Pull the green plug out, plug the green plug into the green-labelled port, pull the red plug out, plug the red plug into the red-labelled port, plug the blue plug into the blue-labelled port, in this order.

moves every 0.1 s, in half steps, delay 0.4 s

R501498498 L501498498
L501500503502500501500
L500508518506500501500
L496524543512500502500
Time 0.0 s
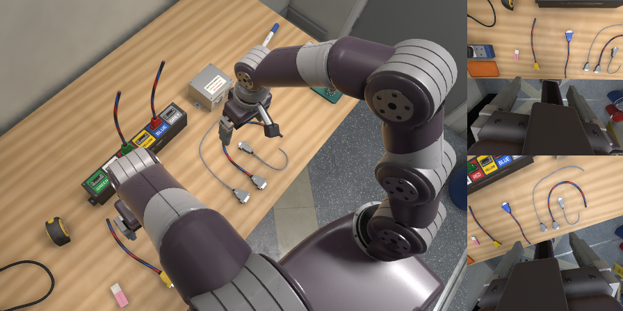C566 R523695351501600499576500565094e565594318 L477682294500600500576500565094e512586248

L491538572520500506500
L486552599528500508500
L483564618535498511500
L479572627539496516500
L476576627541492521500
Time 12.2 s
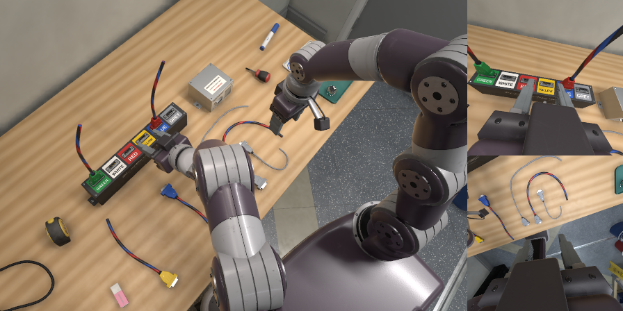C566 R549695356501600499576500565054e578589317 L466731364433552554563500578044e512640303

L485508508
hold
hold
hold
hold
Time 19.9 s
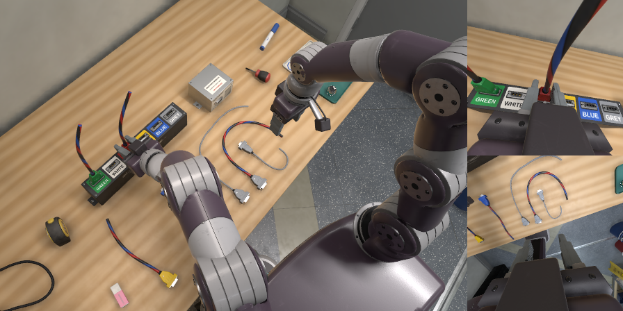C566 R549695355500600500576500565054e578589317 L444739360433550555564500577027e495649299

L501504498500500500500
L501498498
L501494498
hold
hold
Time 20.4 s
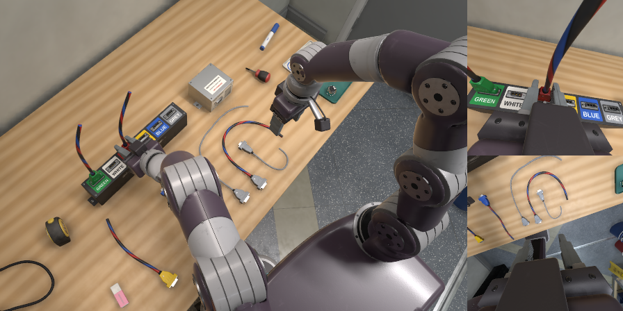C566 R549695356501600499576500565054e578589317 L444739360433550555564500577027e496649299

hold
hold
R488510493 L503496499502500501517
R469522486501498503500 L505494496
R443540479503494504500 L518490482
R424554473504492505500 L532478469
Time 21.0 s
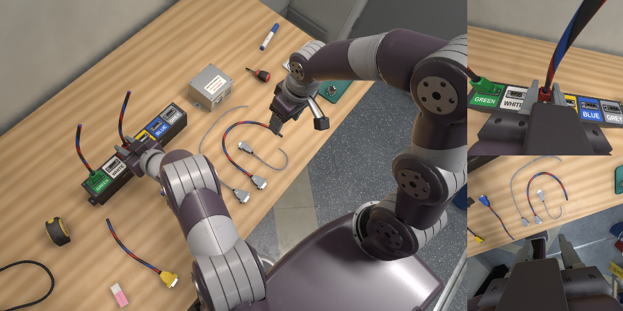C566 R549695356501600499576500565054e578589317 L444739360433550555564500577027e496648299

R412560470504492505500 L543466457502502501500
R411560467504492505500 L543456448504506502500
R411562467503492506500 L527454440506514505500
R411564467503492506500 L508456434511524508500
R412562470503492506500 L492458433515530510500
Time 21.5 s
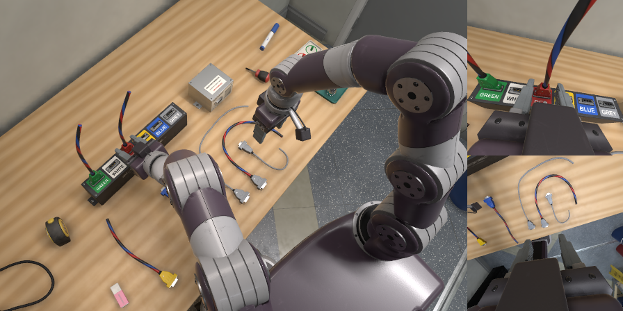C566 R536705352499600501573500568054e566595320 L449735356433549556564500577044e499642298

R410562469505492507500 L487458430516532508500
R410562469505492507500 L487456430518534509500
R412562470503492506500 L490456429519534510500
R415562469503492508500 L492456430519534510500
R415560469503492508500 L492456433518534509500
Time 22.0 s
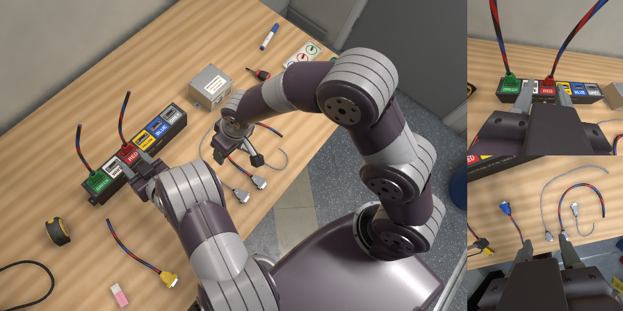C566 R512722344496600504568500573054e546609321 L453724340443540572577498563044e491632286

R417562472503494506500 L494460438516530508500
R430564479503494506500 L495470450512524507500
R450570487 L499482472509514505500
R472570497 L502492492504506502500
R487558502501498503500
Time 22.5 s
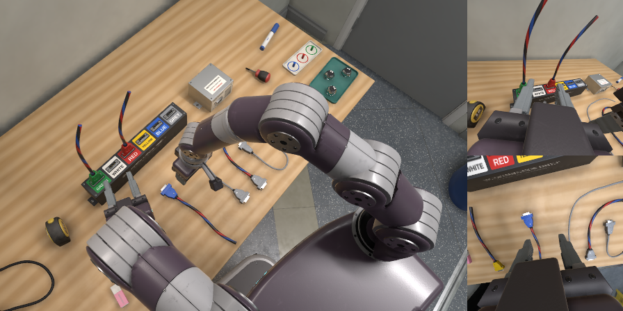C566 R489739336492599507563500578054e530628317 L449712321464523590593498537044e473630264

R495538504
R499518502
R503504499501500503500
hold
hold
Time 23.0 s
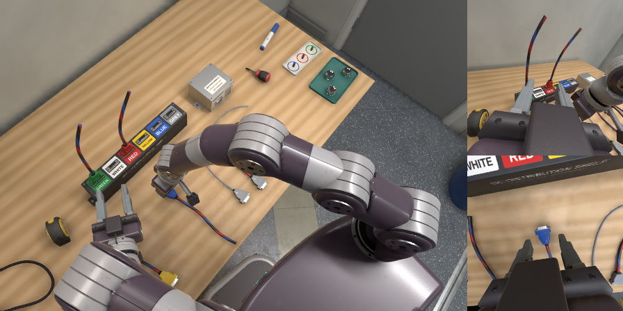C566 R478756335490599508561500579054e524644316 L449709316472518594596499529044e470630259

hold
hold
hold
R504498502 L504498500
L506498501
hold
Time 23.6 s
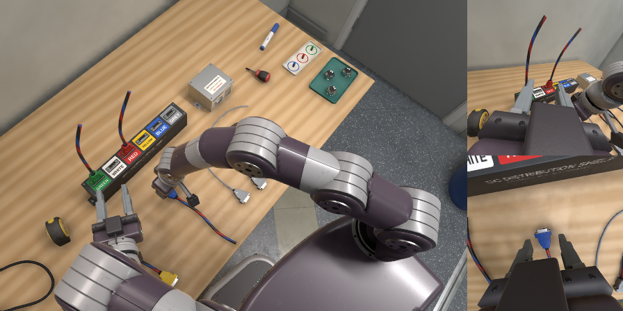C566 R478757335489599508561500579054e524645317 L449709316472518594596499529044e470630259

hold
hold
R494504503500496500500
R483512507500494500500
R483520507500494500500
R488522505500494500500
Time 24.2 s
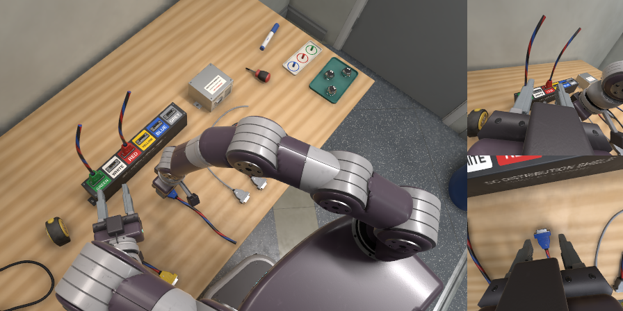C566 R478757335489599508561500579054e524645317 L449709316472518594596499529044e470630259

R494520503
R499518502
R502514501
R502510501
hold
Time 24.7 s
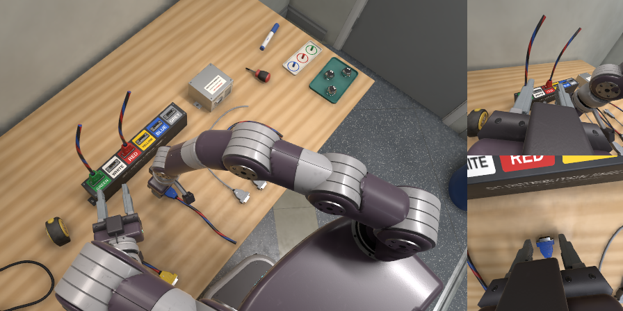C566 R474763337490599508557500582054e522652318 L449709316472518594596499529044e470630259

R502502501
R502500501501500503460
R503500499502500501460
R503498499500500500460
R503498499500500500490
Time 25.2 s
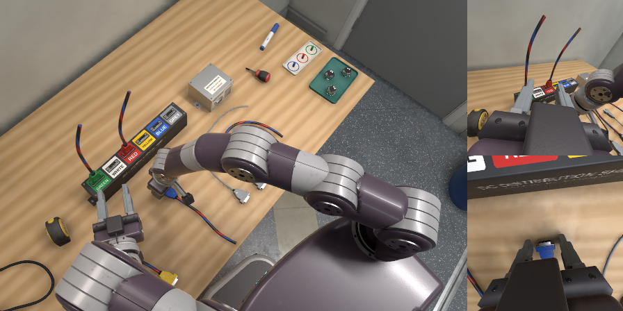C566 R474765337489599508557500582054e522655318 L449709316472518594596499529044e470630259

R503498499500500500490
R503498499500500500490
hold
hold
hold
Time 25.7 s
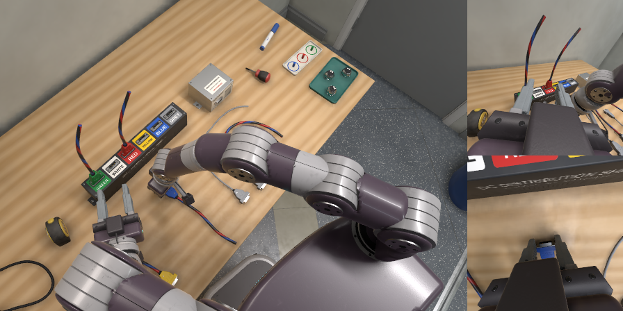C566 R474766337489599508557500582038e522655318 L449709316472518594596499529044e470630259

hold
R503488499
R505476498498500499500
R515456490493500492500
R525436482487500482500
R531432476482504479500
R534436475479510480500
R531448480477520488500
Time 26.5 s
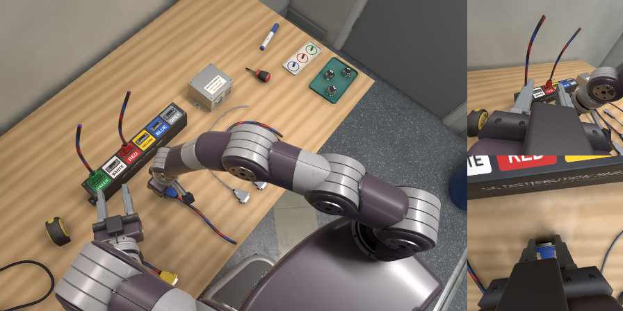C566 R475761336491599506557500582038e523651318 L449709316472518594596499529044e470630259

R525462486480528496500
R524470488481532501500
R524470488480532503500 L504498500
R524470488479534505500 L511500497504506502500
R522472489481534506500 L522500493506512505500
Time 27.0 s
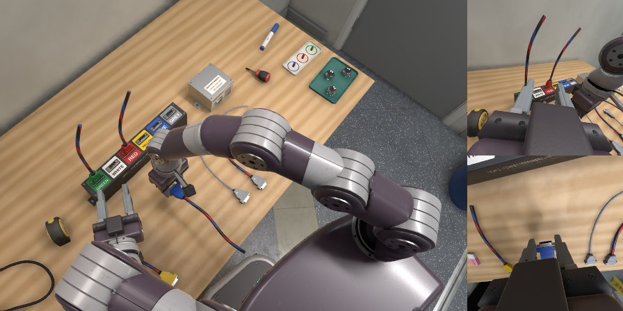C566 R482746331502599489568507573038e526640320 L449709316472518594596499529044e470631259

R521470491482534504500 L534502486510520507500e478528486
R522470489482532504500 L547502484513528509500e471536482
R521470491482534504500 L552504482518532509500
R521470491482534504500 L553504480518532509500
R523470490479534505500 L556502480517532511500
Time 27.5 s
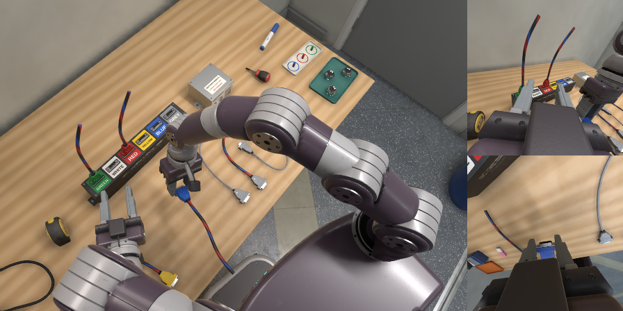C566 R488739328492596473586520546038e532630324 L453710315480514597598501520044e467634257

R523472490481532506500 L556502480517532511500
R523470491481532506500 L556504480517534511500
R520470492482534504500 L554506479518534509500
R520470492482532504500 L555506477518532509500
R520470492481532506500 L555506477517532511500
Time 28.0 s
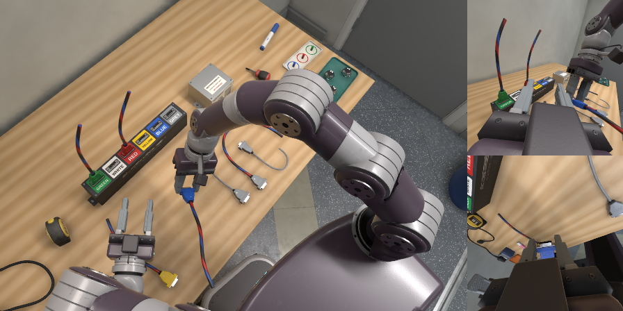C566 R493731325477590463595529513038e539622327 L467711310508498600599509492044e461644252

R521470491481532506500 L555506477517534511500
R523470491482532504500 L553504476515532510500
R522470493482532504500 L552504482513530509500
R519472494482532504500 L548502494511524508500
R516478495486524504500 L544496514509516505500
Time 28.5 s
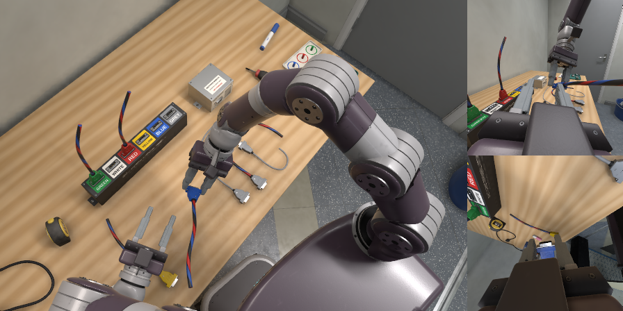C566 R497724323461582459592533478038e546615329 L481714304538485591591522465044e459654250

R513486498489516503500 L540492528505508503500
R508492497 L530492529
R503496499 L520494522
L511496510
hold
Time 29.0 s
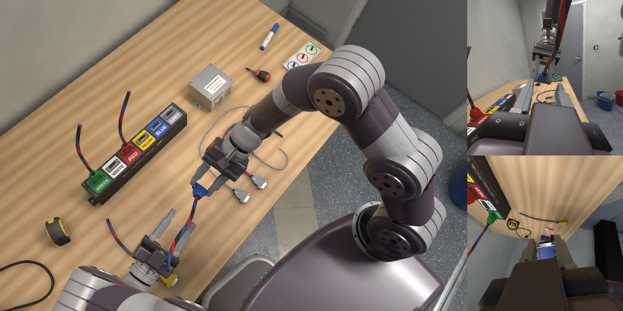C566 R501718321448575460582531452038e552611329 L493714305555480581582531452044e461657257

L501498498
hold
hold
hold
hold
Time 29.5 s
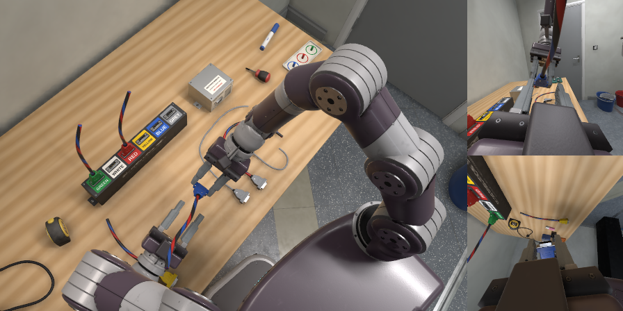C566 R501717321448575459582531451038e552611329 L495713308555480581582531452044e463657260

R504498497
L501498498
R502498496
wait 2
L502498501
L503496506500502500500
L508490515
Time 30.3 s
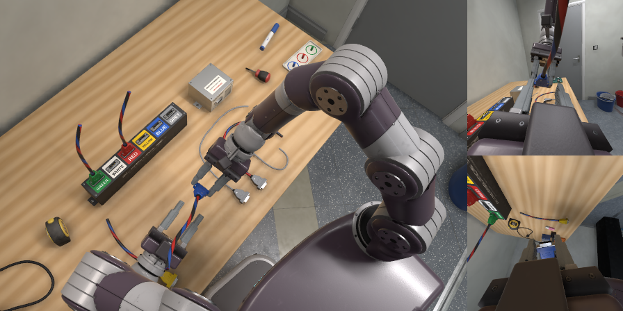C566 R502717321448575459582531451038e552610329 L495713308555480581582531452044e463656260

L514488525498500499500
L518486530
L520486531
L521490529
L519492524
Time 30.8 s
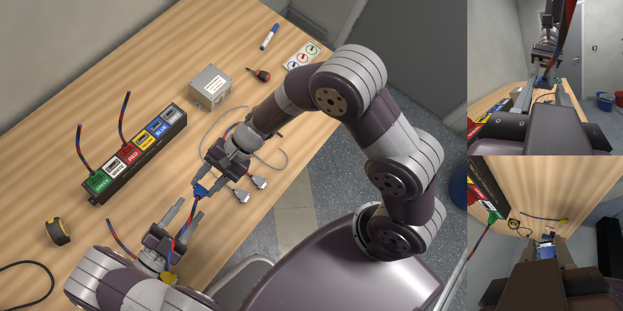C566 R501717321448575459582531451038e552610329 L496712311556480581582530451044e465655263

L516494517
L511496510
hold
hold
L501498498500500500460
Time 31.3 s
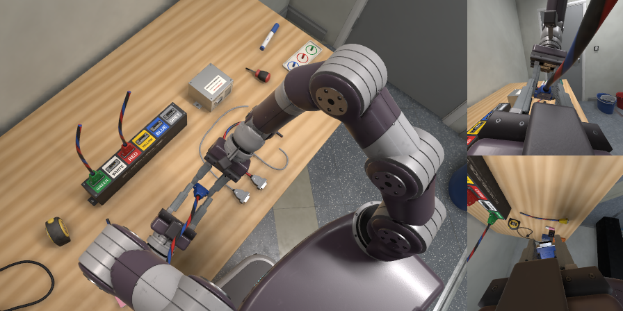C566 R502717321448575459582531451038e552610329 L500709319556480581582530451044e469653270

L503498499500500500460
L503498499500500500464
hold
hold
hold
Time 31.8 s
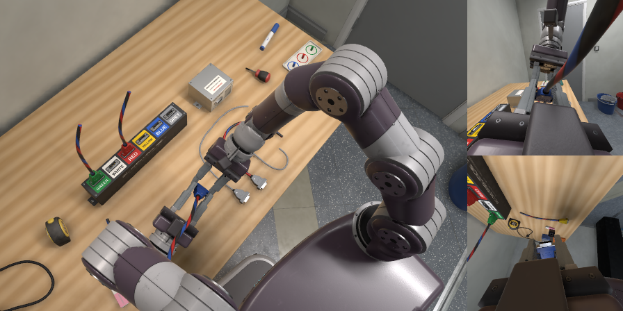C566 R501717321447575459582531451038e552610329 L501709319556480581582530451028e470653271

R503500499500500500516
hold
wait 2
R507488504 L500500496
R519474512 L495500488
R534462520 L488504493496496498500
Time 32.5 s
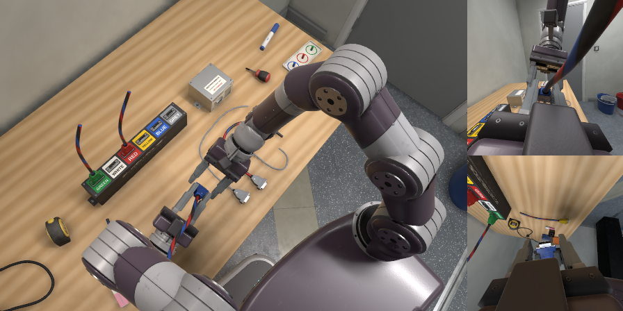C566 R502718321448575459582531451054e552611329 L501709319556480581582530451027e470653271

R550452526503496499500 L484508510491486495500
R566452530508490497500 L481512528488476493500
R580462528512482495500 L482514543484470492500
R590468527515476492500 L480514551482466491500
R594470527518472491500 L480514551481464490500
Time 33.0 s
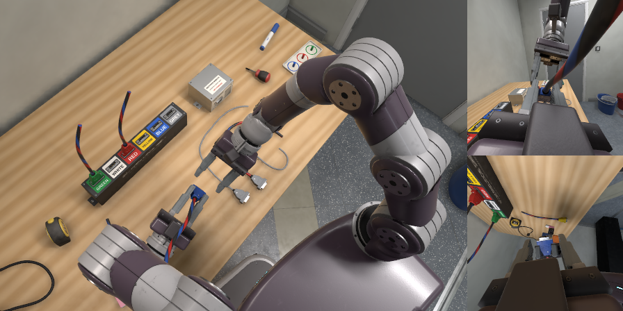C566 R508710325448575460582531452054e560604329 L498710319552482584585527454027e469653270

R596472528518472491500 L479514548481464490500
R594472527516472490500 L479514548480466492500
R589474524516474490500 L478516547481466490500
R573480520514478491500 L479516545482464491500
R550486513510486494500 L479514545482464491500
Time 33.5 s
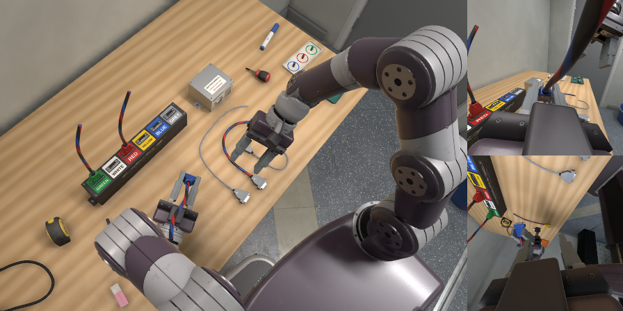C566 R531701333459583461591533475054e575595325 L492714332524492597597513478027e476651278

R524494506 L479514545481464490500
R507498499 L479516545481464490500
L479516543481464490500
L479514541482466491500
R501498498500498500500 L479514541481466490500
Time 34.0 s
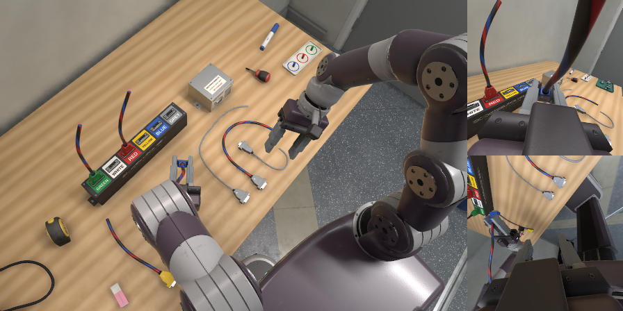C566 R546697338469588465595531492054e583591321 L486719345493508599600503507027e489646289

L479514541481464490500
L480514542481464490500
L481514540481466490500
L482514538481466490500
L482514538482464491500
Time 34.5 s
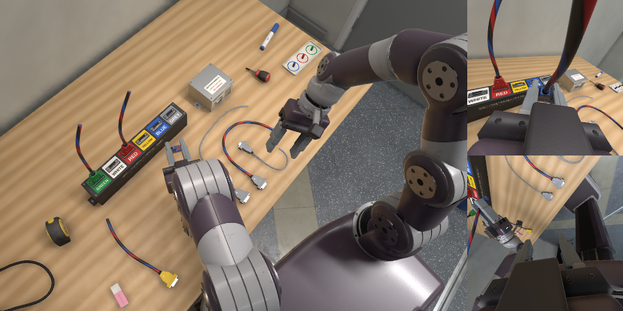C566 R547697338470588464595530493054e583591322 L480724357464525590593497538027e504641296

L483512536482464491500
L480512537482468491500
L480512539485472490500
L472514540489480492500
L463512541494488495500
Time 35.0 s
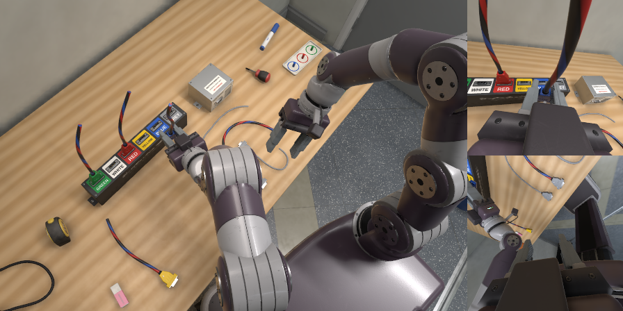C566 R547697338470588464595530493054e583591322 L474728368442543569576498565027e513640302

L458514537
L465518527
L478518516
L490514506500500500500
L500508500
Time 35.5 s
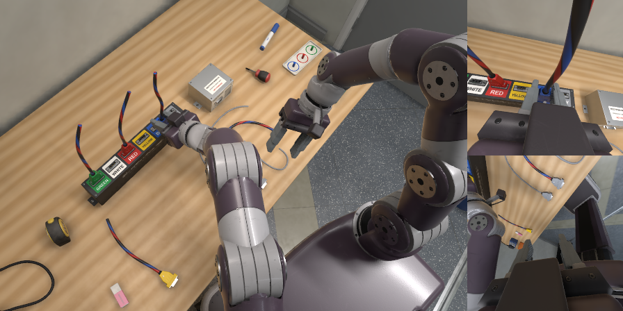C566 R547697338469588464595530493054e583591322 L465733379434552554564500577027e512648306

L501502498
hold
hold
hold
hold
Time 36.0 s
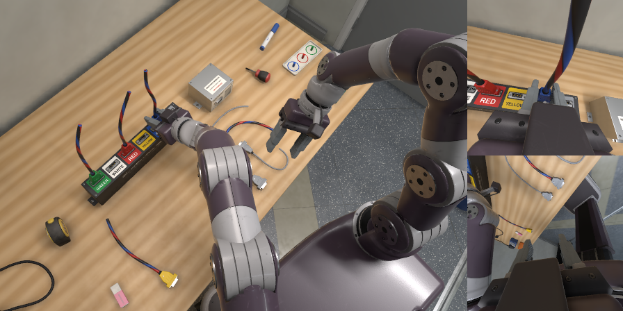C566 R547697338469588464595530493054e583591322 L463736382434552554564500577027e510653307

hold
R500498496
R498498495 L500496496
hold
R497498496 L498498495
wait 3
L500500500
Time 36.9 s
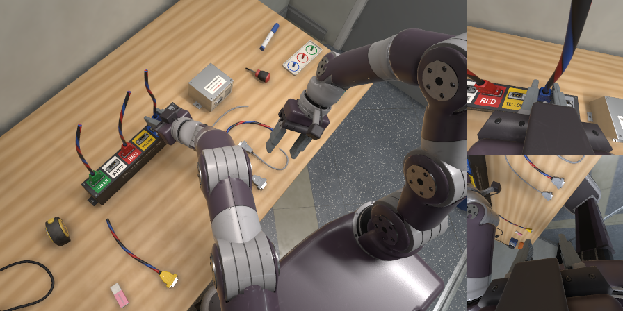C566 R546697338470588464595530493054e583591321 L462736382434552554564500577027e510653307

L499502502
L498504499
L499506497
L499506497
L500508496
L500512496500502500500
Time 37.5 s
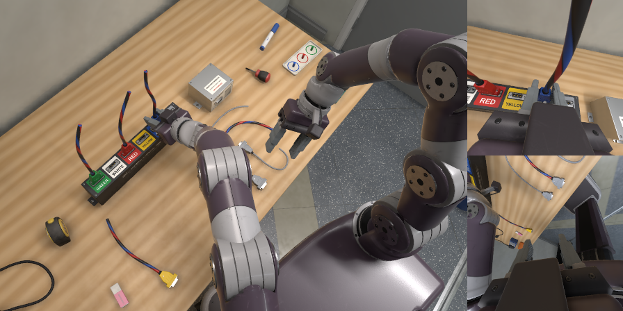C566 R546697338469588464595530493054e582591321 L462737382434552554564500577027e510654307

L500516496
L500516496
hold
hold
L500518496
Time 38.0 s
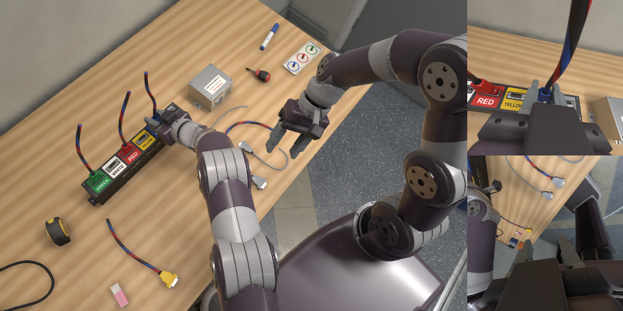C566 R546696337469588464595530493054e582591322 L462738382434551555564500577027e510656307

L500522496
L499526497
L499528497
L499524497497500496500
hold
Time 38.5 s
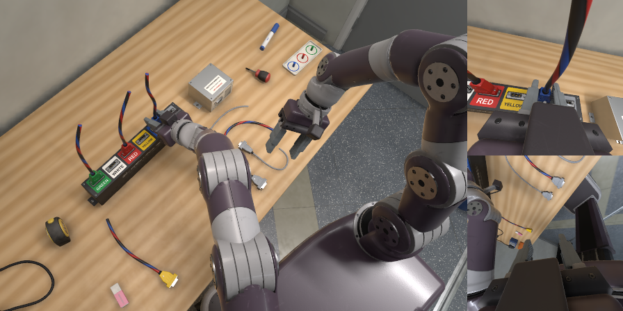C566 R546696337469588464595530493054e582591322 L462739382434551555564500577027e510657307

L500512496498500499500
L502504496500500500500
L502498496500500500500
L502494496
hold
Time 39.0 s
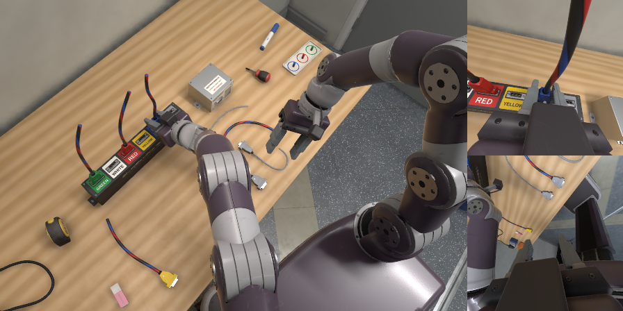C566 R546697337469588464595530493054e582591322 L462739382434551556564499577027e510657307

L502492496
hold
hold
L502494496502500501517
L503494495
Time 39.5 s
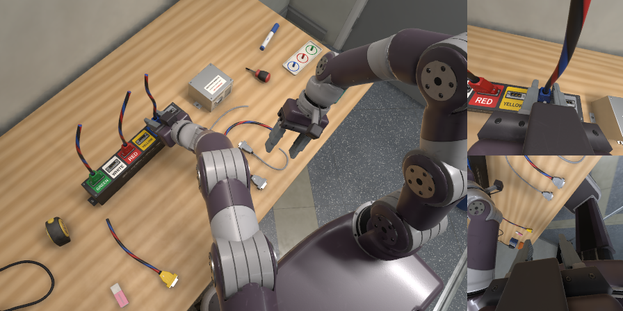C566 R546697338470588464595530493054e583591321 L462739382434551555564499577027e510656307

L514492482
L525482475499500502506
L542464463
L555448452500500500513
L561436444
L558434445498500499507
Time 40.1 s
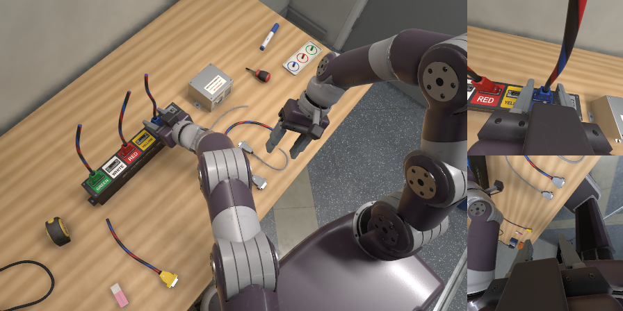C566 R546696338469588464595530493054e583591321 L464738380434550556564499577050e512653307

L548444455
L533458468
L516480482
L504494493500498500500
L499498497
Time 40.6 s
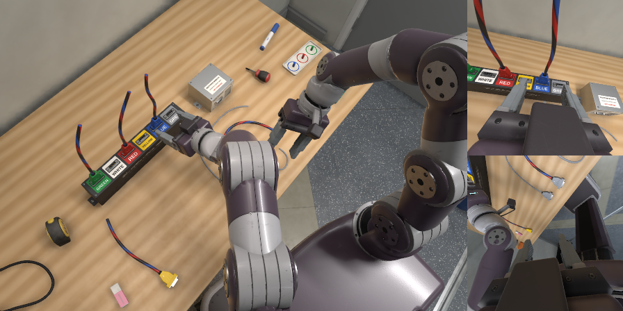C566 R546696338469588464595530493054e582591321 L479723368434550557565499576070e521632301

hold
hold
hold
hold
hold
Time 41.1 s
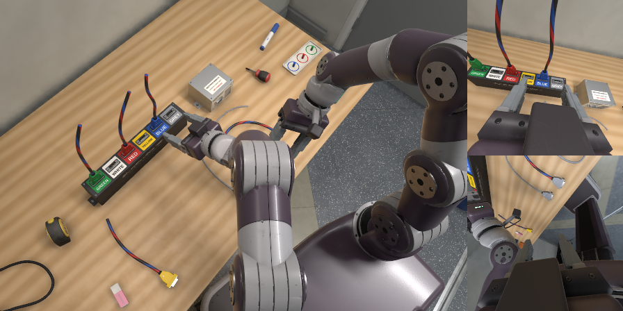C566 R546697338470588464595530493054e582591321 L482719365434550556564499577070e523630300

hold
hold
hold
hold
hold
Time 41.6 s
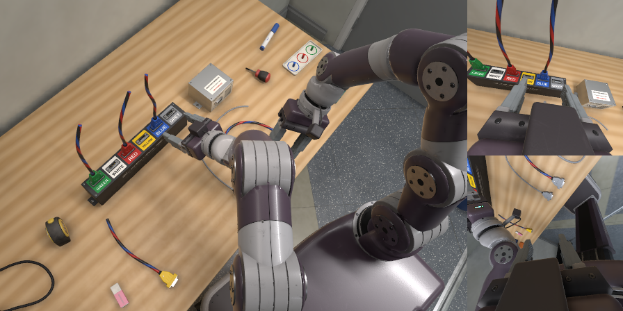C566 R546697338469588464595530493054e582591321 L482719365434550556564499577070e523630300

hold
hold
hold
hold
hold
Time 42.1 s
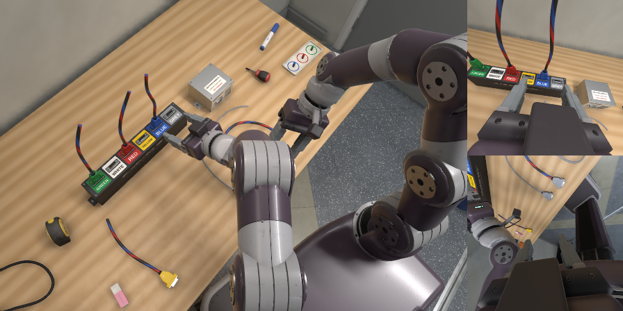C566 R546697338469588464595530493054e582591321 L482719365434550556564499577070e523630300

done
